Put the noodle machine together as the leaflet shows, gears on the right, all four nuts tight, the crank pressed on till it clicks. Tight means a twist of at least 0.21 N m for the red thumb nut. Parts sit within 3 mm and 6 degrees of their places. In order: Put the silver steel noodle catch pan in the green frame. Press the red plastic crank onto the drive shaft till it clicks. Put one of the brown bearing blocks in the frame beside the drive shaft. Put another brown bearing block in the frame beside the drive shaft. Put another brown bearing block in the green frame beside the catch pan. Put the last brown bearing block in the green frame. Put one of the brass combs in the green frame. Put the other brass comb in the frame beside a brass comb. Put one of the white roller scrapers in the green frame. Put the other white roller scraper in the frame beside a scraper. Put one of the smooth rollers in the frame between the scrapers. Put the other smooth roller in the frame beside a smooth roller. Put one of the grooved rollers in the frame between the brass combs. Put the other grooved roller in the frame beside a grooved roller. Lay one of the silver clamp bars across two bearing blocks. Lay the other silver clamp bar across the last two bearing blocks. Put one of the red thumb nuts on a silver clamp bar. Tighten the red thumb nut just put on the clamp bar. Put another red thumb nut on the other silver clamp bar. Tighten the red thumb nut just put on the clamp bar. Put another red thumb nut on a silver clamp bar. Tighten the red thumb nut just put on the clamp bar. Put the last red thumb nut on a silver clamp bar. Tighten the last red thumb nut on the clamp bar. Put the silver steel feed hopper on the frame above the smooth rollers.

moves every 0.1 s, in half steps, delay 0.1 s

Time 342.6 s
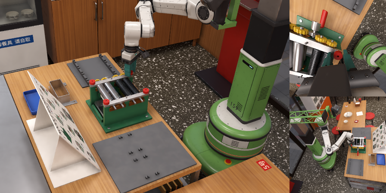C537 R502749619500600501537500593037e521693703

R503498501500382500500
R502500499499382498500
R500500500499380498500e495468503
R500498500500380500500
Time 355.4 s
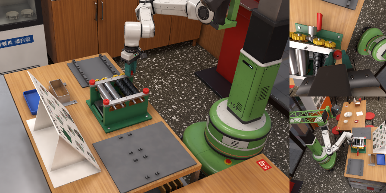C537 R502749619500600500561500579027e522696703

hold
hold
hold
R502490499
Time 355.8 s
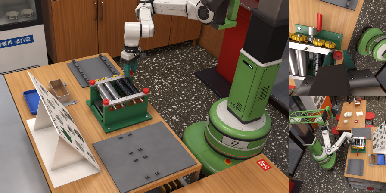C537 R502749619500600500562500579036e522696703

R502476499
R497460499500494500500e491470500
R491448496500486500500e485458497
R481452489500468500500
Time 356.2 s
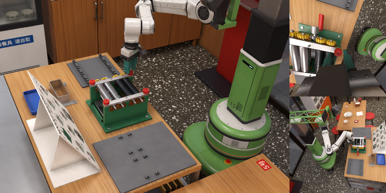C537 R501744619500600500559500581036e521693703

R468468481500442500500
R457482477500426500500
R454490476500422500500
R460494480500432500500e480484474
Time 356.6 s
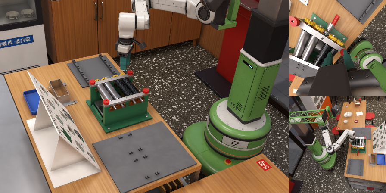C537 R494737615500600500521500598036e517686699

R471494483498450501500e486484482
R484496490498468501500
R493498495
hold
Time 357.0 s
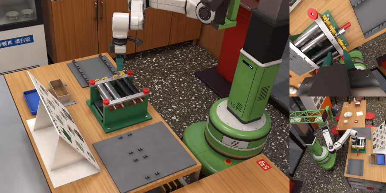C537 R489737612500600500488500599036e513683695

R500500500
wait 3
B502499500
B509496500
B518491500
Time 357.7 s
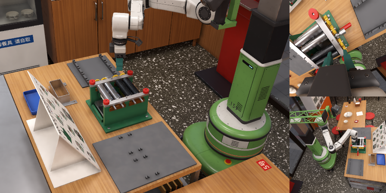C537 R488737612500600500488500599036e513684695

B524487500
B528486500
B530486500
B528486500
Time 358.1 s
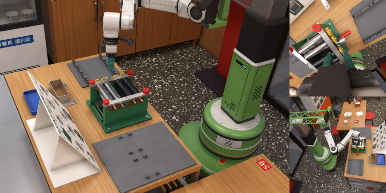C537 R477737612500600499488501599036e502684695

B522488500
B514493500
hold
hold
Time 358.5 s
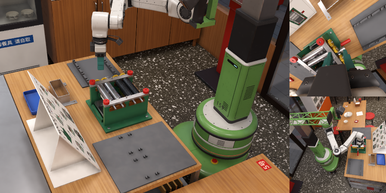C537 R466737612500600500488501599036e491684694

hold
hold
hold
R482500500500480500540
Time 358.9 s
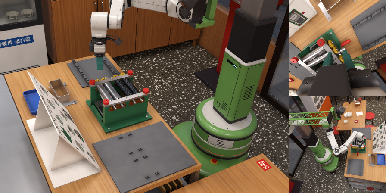C537 R466737612500600500488500599036e491684694

R460502500500456500500
R437506503500434500500
R423508503500420500500
R416510503500412500500e484488472
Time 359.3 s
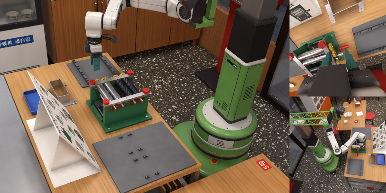C537 R458737612500600500461501592049e490683692

R414512504501408502500e483488471
R414516504501408502500e480488465
R414520504501410502500e481496463
R414522504499410503500e482500460
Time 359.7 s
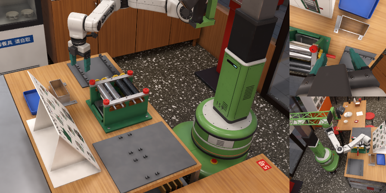C537 R443740613501600500418501557076e486681686

R416532503498408501500e480504452
R416546503500410500500
R420558503499414503500
R438568502499434503500
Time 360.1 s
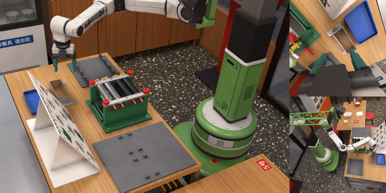C537 R423747614501600500401501486076e481682675

R461570502501456502500
R479560499501478502500
R493544499e500516487
R500526500
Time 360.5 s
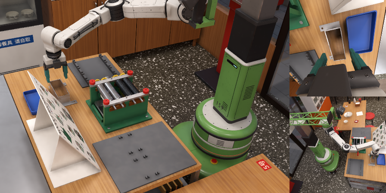C537 R413761614501600500412501453076e480689666

R500514500
R500508500
hold
hold
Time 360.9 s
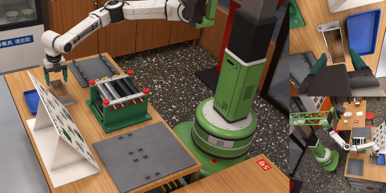C537 R413765614501600500412501453076e480690665

hold
R508514498
R513530495499498503500
R512544496
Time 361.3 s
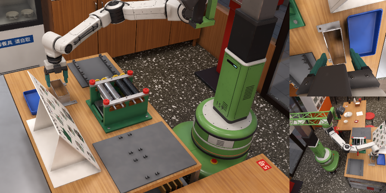C537 R414767614500600500412500453076e480691666

R504546500
R502542499
R500530500
R500516500
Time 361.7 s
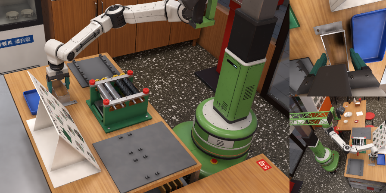C537 R415775613499600500412499452076e481697665

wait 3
R500498500500500500460
R500498500500500500460
R500500500500500500460
hold
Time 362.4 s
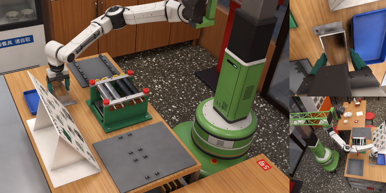C537 R415777613499600500412499452076e481698664

hold
R503498501500500500460
R501498502500500500460
R500498500500500500490
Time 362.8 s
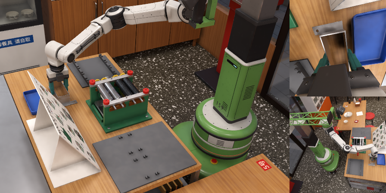C537 R415777613499600500412499452060e481698664

R500488500500500500490
R502468499500500500490
R500438500e491462514
R502408499e489446519
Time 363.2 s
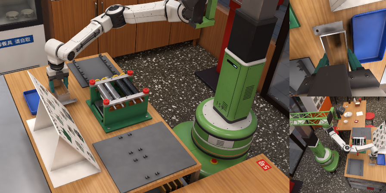C537 R415775613499600500412499452060e481697665

R505386502e493438526
R513372504e496434531
R530372507e504434543
R554380513e514440558
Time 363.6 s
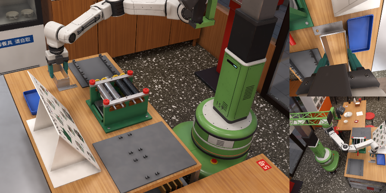C537 R417749614499600500412499452060e480684671

R581408517e521450568
R608450519e533472577
R625480503e533492569
R628492477e520496539
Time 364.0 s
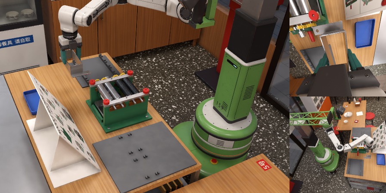C537 R435734617499600500412499452060e485675685

R623502450
R612498429501500497500
R604500413
R596502406e471504439
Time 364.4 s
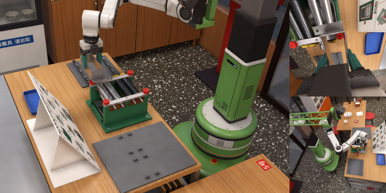C537 R457733608499600500412499452060e487675689

R585504411e471502430
R571506423e475504434
R553510441e482512448
R535514462e490514467
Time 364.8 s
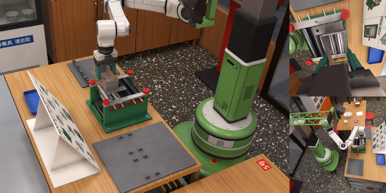C537 R474735590500600501412500452060e481676675

R519516479e494508480
R509512491
R502506499
hold
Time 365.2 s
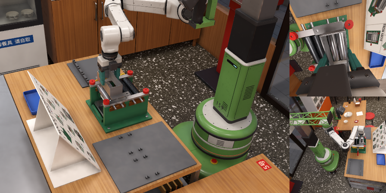C537 R479738584500600500412500452060e479677670

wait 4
R500500500
R498500501499502498500
R498502501
R501506502
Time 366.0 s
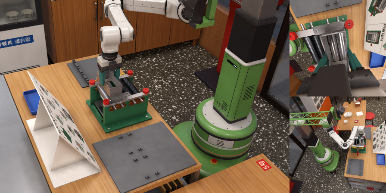C537 R479739584500600500412500452060e479678670

R501510502
R500508500
R499504498
R499502498
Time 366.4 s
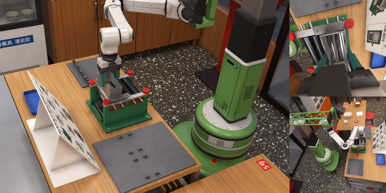C537 R479740584501600500412500453060e480679671

R502500499
R503500501
R504500503
R500500504
